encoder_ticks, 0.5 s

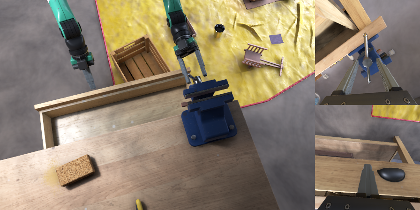R joints -11 -40 120 -8 -47 15, 195 -187 52, 56 0 -83, 0 100 0, 0. L joints 0 -31 105 0 17 -29, 331 200 205, 100 0 0, 0 87 48, 52. Torso joints 384. Base. Camera 663 -9 1010, -31 6 -95, 25 97 -2
1920,1597,3415,1952,1514,2221,0,2048,1694,3240,2051,2236,1715,52,384,0,0,2048

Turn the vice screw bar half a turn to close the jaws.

1920,1597,3415,1952,1514,2220,0,2048,1714,3231,2052,2224,1712,12,384,0,0,2048
